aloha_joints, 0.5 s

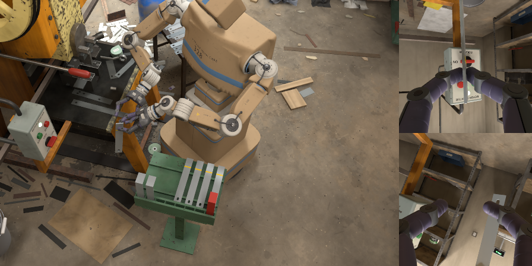R joints 53 28 -90 109 47 -66 -71, 533 -117 107, 90 12 -42, -28 90 -34, 42, tips 0 -30 146, 0 29 146. L joints 77 14 -58 83 -44 -40 -5, 624 13 256, 74 -49 -45, 55 83 0, 0, tips 0 6 145, 0 -6 145. Torso joints 321. Base. Camera 1111 885 1655, -42 -37 -83, -71 70 5
[1.343, 0.248, -1.014, 1.453, -0.768, -0.697, -0.096, 0.00, 0.000, 0.006, 0.145, 0.000, -0.006, 0.145, 0.918, 0.497, -1.567, 1.901, 0.823, -1.144, -1.245, 0.33, 0.000, -0.030, 0.146, 0.000, 0.029, 0.146, 0.321, 0.000, 0.000, 0.000]

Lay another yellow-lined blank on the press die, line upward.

[1.299, 0.063, -0.962, 1.377, -0.743, -0.892, 0.209, 0.00, 0.000, -0.020, 0.127, 0.000, 0.032, 0.117, 0.919, 0.496, -1.568, 1.902, 0.824, -1.144, -1.246, 0.33, 0.000, -0.029, 0.146, 0.000, 0.030, 0.146, 0.321, 0.000, 0.000, 0.000]
